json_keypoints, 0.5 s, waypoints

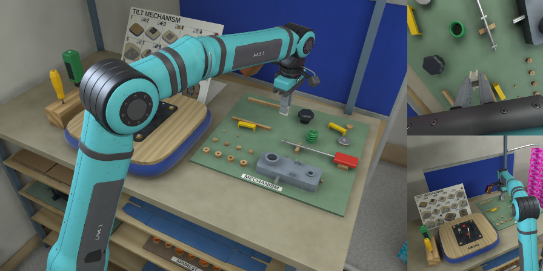R 417 -704 109, 0 -1 -100, -59 81 0, 14. Base. Camera -415 -235 739, 76 -18 -63, -25 -97 -1
{"arm": {"points": [417.6, -702.8, 229.0, 427.1, -717.5, 109.1, 406.9, -689.7, 109.0]}, "base": [0.0, 0.0, 0.000]}

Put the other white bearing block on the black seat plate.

{"arm": {"points": [471.7, -510.4, 249.6, 471.4, -525.3, 129.7, 471.8, -496.2, 129.6]}, "base": [0.1, 0.0, 0.001]}
